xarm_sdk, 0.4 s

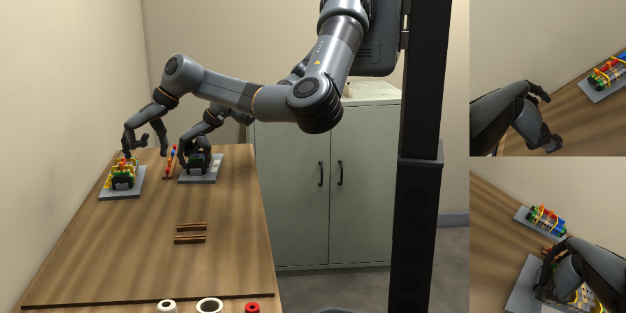R 511 147 57, 0 2 -100, 99 13 0, 31, tips 16 12 123, 26 74 125, 6 45 63, -14 43 57. L 517 398 173, 1 0 -100, -87 -49 -1, 46, tips 16 -3 123, 27 -89 125, 6 -44 74, -13 -40 66. Base. Camera -105 1371 546, 35 -88 -33, -93 -35 -5
right.set_servo_cartesian([510.6, 146.8, 57.1, 179.8, -0.9, 97.5])
right.set_gripper_position(273)
right.move_thumb(15.5, 12.0, 123.4)
right.move_index(26.0, 74.0, 124.9)
right.move_middle(5.6, 44.6, 63.0)
right.move_ring(-13.6, 43.0, 56.6)
left.set_servo_cartesian([516.9, 397.6, 173.1, -179.6, 0.0, -60.7])
left.set_gripper_position(412)
left.move_thumb(16.2, -3.4, 123.0)
left.move_index(27.4, -89.1, 124.8)
left.move_middle(5.6, -43.6, 74.4)
left.move_ring(-13.1, -40.4, 66.4)
base.move(0.0, 0.0, 0.0)

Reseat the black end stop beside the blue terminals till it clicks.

right.set_servo_cartesian([509.7, 146.3, 56.2, 180.0, -0.7, 97.7])
right.set_gripper_position(317)
right.move_thumb(15.7, 8.4, 123.4)
right.move_index(26.2, 78.1, 125.1)
right.move_middle(5.6, 44.6, 62.9)
right.move_ring(-13.5, 43.1, 56.6)
left.set_servo_cartesian([517.5, 397.8, 172.6, -179.6, 0.0, -60.7])
left.set_gripper_position(413)
left.move_thumb(16.4, -3.4, 123.0)
left.move_index(27.4, -89.1, 124.7)
left.move_middle(5.6, -43.6, 74.5)
left.move_ring(-13.3, -40.3, 66.1)
base.move(-0.1, 0.0, 0.0)
